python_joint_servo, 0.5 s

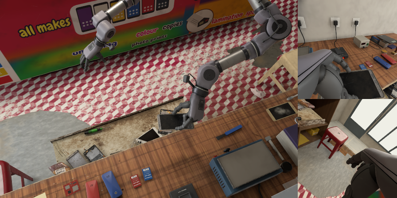R joints 33 -17 45 154 44 -162, 623 26 104, 0 0 -100, 100 0 0, 96, tips 15 -12 123, 26 105 124, 5 106 125, -16 106 122, -40 102 103. L joints -26 67 100 11 -41 132, 471 611 293, 60 -21 -78, -26 -96 6, 37, tips 13 -10 124, 23 -79 126, 5 -45 63, -12 -43 55, -28 -40 51. Torso joints 583. Base. Camera 812 968 1220, -26 -46 -85, -88 47 2
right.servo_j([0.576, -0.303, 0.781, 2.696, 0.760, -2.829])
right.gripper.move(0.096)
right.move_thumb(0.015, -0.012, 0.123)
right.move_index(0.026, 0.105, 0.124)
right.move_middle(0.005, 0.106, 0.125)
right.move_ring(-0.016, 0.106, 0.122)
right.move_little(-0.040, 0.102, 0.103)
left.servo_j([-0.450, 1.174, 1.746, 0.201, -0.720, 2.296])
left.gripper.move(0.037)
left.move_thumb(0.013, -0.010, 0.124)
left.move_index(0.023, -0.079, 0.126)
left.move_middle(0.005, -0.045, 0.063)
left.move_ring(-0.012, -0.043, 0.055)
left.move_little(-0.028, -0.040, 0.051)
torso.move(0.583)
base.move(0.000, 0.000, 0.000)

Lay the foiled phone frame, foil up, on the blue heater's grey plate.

right.servo_j([0.579, -0.302, 0.778, 2.695, 0.759, -2.829])
left.servo_j([-0.438, 1.162, 1.746, 0.203, -0.725, 2.280])
left.gripper.move(0.022)
left.move_thumb(0.016, -0.029, 0.122)
left.move_index(0.021, -0.060, 0.122)
left.move_ring(-0.012, -0.043, 0.056)
left.move_little(-0.028, -0.040, 0.052)
base.move(-0.053, 0.028, 0.226)
